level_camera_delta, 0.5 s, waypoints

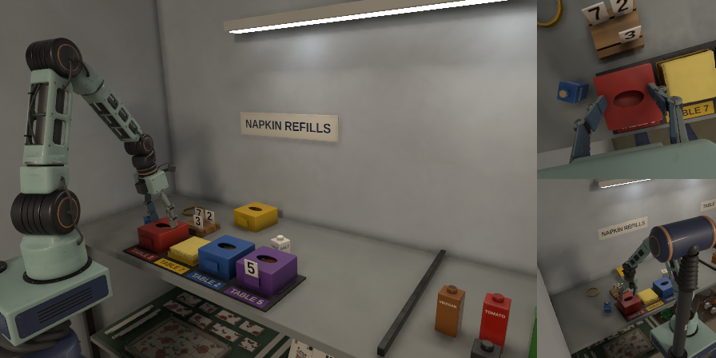R -379 470 1218, 12 98 17, 80 0 -60, 90. Base. Camera 562, -1 27 96, 100 3 0

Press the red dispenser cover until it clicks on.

R502491501499496501515 B500500500
